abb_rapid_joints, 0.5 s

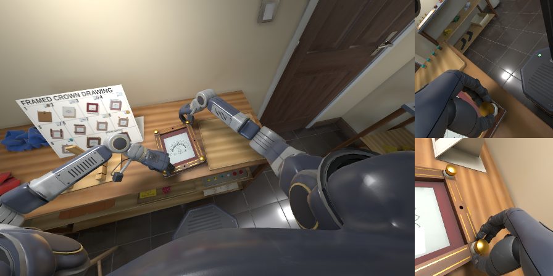R joints 13 51 -56 57 54 -56 -23, 615 -20 855, 0 0 -100, 65 76 0, 26, tips 15 26 125, 23 68 126, 6 67 126, -10 41 62, -22 39 58. L joints 59 65 -108 98 99 -63 -76, 351 128 855, 1 0 -100, 32 95 0, 18, tips 15 -31 124, 23 -63 125, 6 -63 125, -10 -42 56, -22 -42 51. Torso joints 620. Base. Head -13 57. Camera 102 -15 1467, 52 -12 -84, -22 -97 0
T_ROB_R: MoveAbsJ [13.4,51.2,-56.0,56.7,53.5,-56.2,-22.9], vmax, fine, tool0;
T_ROB_R: g_MoveTo 26.4;
T_ROB_R: Set_thumb [15.3,26.3,124.7];
T_ROB_R: Set_index [23.4,67.9,125.9];
T_ROB_R: Set_middle [6.1,67.5,125.7];
T_ROB_R: Set_ring [-10.0,40.5,61.8];
T_ROB_R: Set_little [-21.9,38.7,57.8];
T_ROB_L: MoveAbsJ [58.8,65.1,-107.7,97.9,98.6,-63.5,-75.5], vmax, fine, tool0;
T_ROB_L: g_MoveTo 17.6;
T_ROB_L: Set_thumb [15.2,-30.6,124.1];
T_ROB_L: Set_index [23.4,-63.3,125.0];
T_ROB_L: Set_middle [5.9,-63.0,125.1];
T_ROB_L: Set_ring [-10.4,-42.2,56.0];
T_ROB_L: Set_little [-21.7,-41.5,50.7];
Set_torso [619.6];
Set_base [0.0,0.0,0.0];
Set_head [-13.0,57.3];

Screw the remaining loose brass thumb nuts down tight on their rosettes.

T_ROB_R: MoveAbsJ [10.1,56.0,-53.3,45.5,69.6,-62.2,-51.2], vmax, fine, tool0;
T_ROB_R: g_MoveTo 5.2;
T_ROB_R: Set_thumb [15.7,35.4,123.0];
T_ROB_R: Set_index [22.9,58.0,124.6];
T_ROB_R: Set_middle [6.1,64.2,124.6];
T_ROB_R: Set_ring [-10.0,40.6,66.1];
T_ROB_R: Set_little [-21.6,38.7,59.1];
T_ROB_L: MoveAbsJ [50.7,66.6,-105.3,92.0,103.5,-73.3,-91.0], vmax, fine, tool0;
T_ROB_L: g_MoveTo 15.9;
T_ROB_L: Set_thumb [15.1,-29.3,124.2];
T_ROB_L: Set_index [23.5,-64.1,125.0];
T_ROB_L: Set_middle [5.9,-63.8,125.0];
T_ROB_L: Set_ring [-10.4,-41.3,56.0];
T_ROB_L: Set_little [-21.0,-40.7,51.3];
Set_base [0.1,0.0,0.0];
Set_head [-12.9,57.2];
